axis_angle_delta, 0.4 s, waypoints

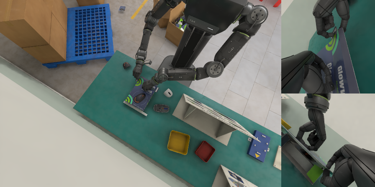R 532 -219 828, 69 21 -69, 66 21 72, 0, tips 16 31 90, 16 43 90, 5 37 53, -9 36 47, -18 35 43. L 565 -124 822, 30 15 -94, -49 87 -2, 0, tips 14 -32 88, 17 -41 89, 5 -38 53, -9 -36 47, -18 -35 43. Base. Camera 868 10 1776, -26 -16 -95, -51 86 -1

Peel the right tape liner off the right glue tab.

right position: 0.2 -0.1 -0.2; rotation: -0.51 0.83 0.22 0.1; thumb: 0.2 1.5 -1.1; index: 0.3 -1.2 -0.7; middle: 0.0 0.0 0.0; ring: 0.0 0.0 0.0; little: 0.1 -0.1 0.1
left position: 0.2 -0.1 -0.2; rotation: 0.37 -0.87 -0.31 0.1; thumb: 0.2 -0.8 -0.3; index: 0.1 0.7 -0.2; middle: 0.0 0.0 0.0; ring: 0.0 0.0 0.0; little: 0.0 0.0 0.0
base: 0.0 0.0 0.0
